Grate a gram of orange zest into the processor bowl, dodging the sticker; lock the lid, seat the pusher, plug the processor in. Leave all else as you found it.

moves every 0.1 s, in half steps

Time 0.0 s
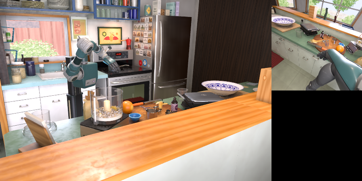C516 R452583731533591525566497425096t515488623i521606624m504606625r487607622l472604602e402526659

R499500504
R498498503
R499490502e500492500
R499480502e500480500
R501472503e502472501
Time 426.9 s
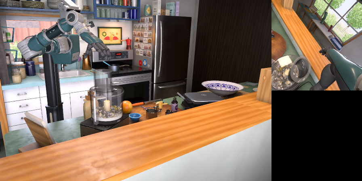C516 R448532517504600501586497449096t515471613i521622614m504623615r488623611l471618592e353523544

R473498472494536498500e487508501
R473498472494536498500e490508501
R473498472494538498500
R473500472496538499500
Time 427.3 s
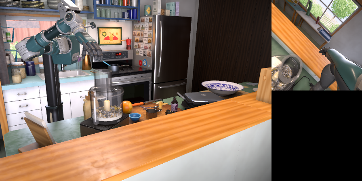C516 R443532511505600496571494429096t515471613i521622614m504623615r488623611l471618592e350524544

R471500471497536498500
R472502470497536498500
R472504470496536499500
R473504468497536498500
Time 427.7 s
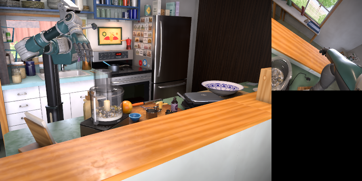C516 R437533502505600492545490411096t515471613i521622614m504623615r488623611l471618592e350524545

R474506466497536498500
R474508466498536499500
R474508466499538497500
R476508465499538497500
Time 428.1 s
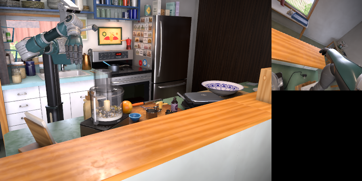C516 R431535494505599489518489402096t515471613i521622614m504623615r488623611l471618592e351524544

R476510465499536497500
R477514463499536497500
R477514463499536497500
R478514461502536497500
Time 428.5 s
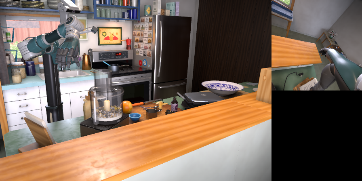C516 R427538486504599489493489401096t515471613i521622614m504623615r488623611l471618592e354524544

R478516461503536495500
R476518460501538496500
R477518458501536496500
R477518458503536495500e534492499
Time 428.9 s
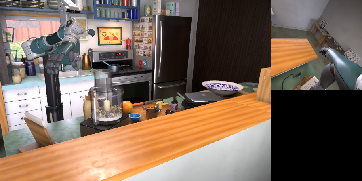C516 R422542476504599490463492408096t515471613i521622614m504623615r488623611l471618592e360523544

R479518460503536495500e539488502
R479520460502538494500e543488504
R477518458502538494500
R477516458502536494500
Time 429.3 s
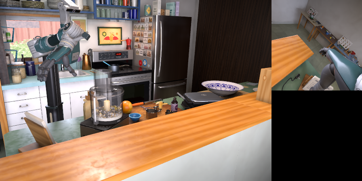C516 R418547466506599491438497422096t515471613i521622614m504623615r488623611l471618592e368521544

R479518460502534497500
R479516462502534497500
R486510481499522497500
R493502500
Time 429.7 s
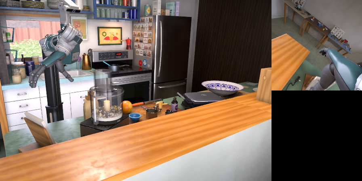C516 R415551458507599492422500438096t515471613i521622614m504623615r488623611l471618592e382518546

R492498504
hold
hold
hold
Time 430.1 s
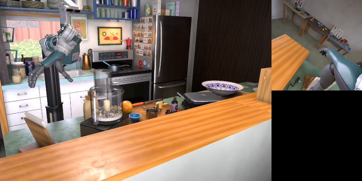C516 R414551457506599491422500438096t515471613i521622614m504623615r488623611l471618592e382518546

hold
R496498509
R495498511
hold
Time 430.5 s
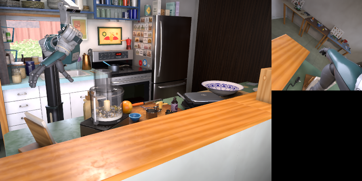C516 R414551458506599491422499438096t515471613i521622614m504623615r488623611l471618592e381519546

hold
hold
hold
hold
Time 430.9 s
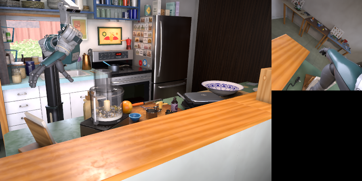C516 R414551458506599491422499438096t515471613i521622614m504623615r488623611l471618592e381519546

hold
hold
hold
Rt500501501i499499501m500496501
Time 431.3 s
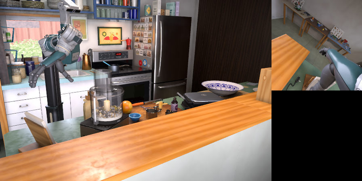C516 R414551458506599491422499438096t515471613i521622614m504623615r488623611l471618592e381519546

Rt501505504i497494505m500476502r500486505l500498501
Rt502510507i496488508m501437488r500444500l501472514
Rt500514508i496485509m502430465r501425476l505434504
Rt500512506i497489505m502452459r502439453l508427472
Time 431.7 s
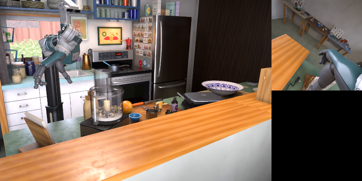C516 R414551458506599491422499438096t516478618i518614620m505575612r487584616l472600603e381519546

Rt502507503r502472460l506455457
Rt500503502i499498501l502487466
Rm500499497r501499495l500500486
Rr500500498
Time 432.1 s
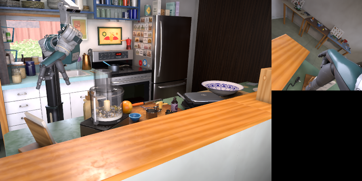C516 R414551458506599491422499438073t516487623i515606624m506544575r490540570l478539562e381519546

Rr500500498
Rm500500499r500500498l500500499
Rr500500498
Rr500500498
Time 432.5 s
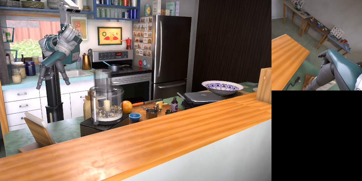C516 R414551458506599491422499438072t515488623i515606624m506544574r490540568l478539560e381519546

hold
hold
Rl501500500
hold
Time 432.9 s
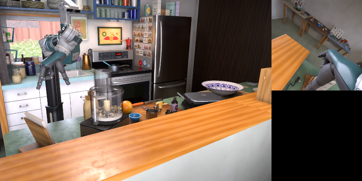C516 R414551458506599491422499438072t515488623i515605624m506544574r490540566l478539560e381519546

hold
hold
hold
hold
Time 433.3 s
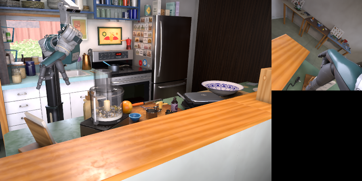C516 R414551458506599491422499438072t515488623i515605624m506544574r490540566l479539560e381519546

hold
hold
hold
hold
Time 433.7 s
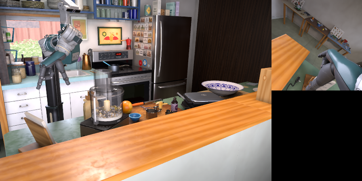C516 R414551458506599491422499438072t515488623i515605624m506544574r490540566l479539560e381519546

hold
hold
hold
hold
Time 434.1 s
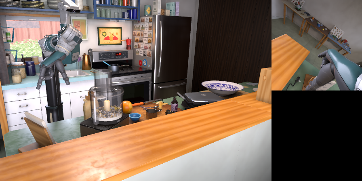C516 R414551458506599491422499438072t515488623i515605624m506544574r490540566l479539560e381519546

hold
hold
hold
hold
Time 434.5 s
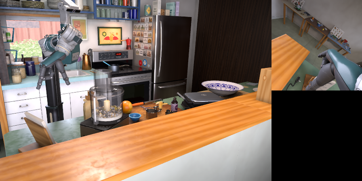C516 R414551458506599491422499438072t515488623i515605624m506544574r490540566l479539560e381519546

hold
hold
hold
hold
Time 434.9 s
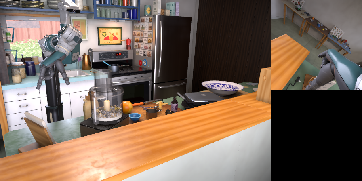C516 R414551458506599491422499438072t515488623i515605624m506544574r490540566l479539560e381519546

hold
hold
hold
hold
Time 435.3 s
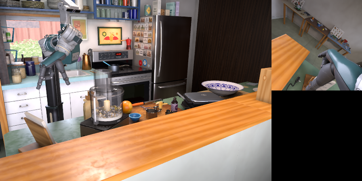C516 R414551458506599491422499438072t515488623i515605624m506544574r490540566l479539560e381519546

hold
hold
hold
hold
